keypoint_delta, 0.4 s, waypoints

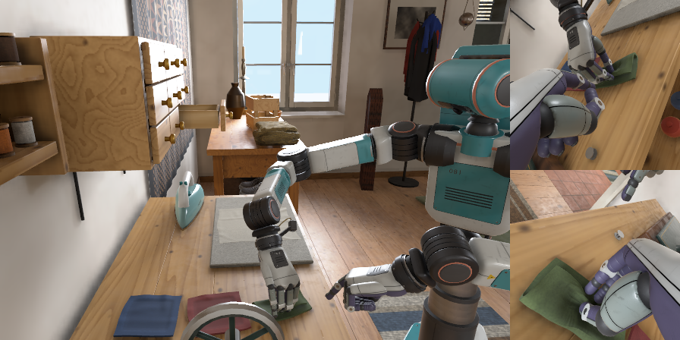R 67 551 669, -4 100 -2, 43 0 -90, 8, tips 15 33 122, 20 58 121, 4 54 119, -11 55 117, -27 78 107. L 199 480 555, -16 99 1, 85 14 -51, 0, tips 33 -78 94, 29 -110 116, 5 -29 74, -8 -26 69, -19 -28 64. Camera 570, 0 31 95, 100 0 0

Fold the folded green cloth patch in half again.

R500503500496501511507501489t501502500i500516502m500514503r500515502l499504500 L500500500t500500500i500501500m500500500r500500501l501499500
